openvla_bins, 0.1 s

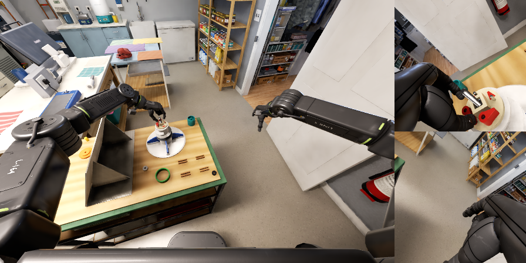R 278 -46 619, 0 66 75, 0 -75 66, 61, tips 13 -11 103, 12 89 104, 6 37 62, -8 34 56, -18 32 50. L -196 -68 697, 13 67 73, -91 37 -18, 15, tips 13 -20 104, 13 -59 105, 5 -36 62, -8 -33 55, -18 -33 50. Base. Head 0 49. Camera 667, 0 -66 -75

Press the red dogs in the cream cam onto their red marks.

128 128 128 128 128 128 194 128 128 128 128 128 128 128 128 128 128 128 128 128 128 128 128 128 128 128 128 128 47 128 128 128 128 128 128 128 128 128 128 128 128 128 128 128 128 128 128 128 128
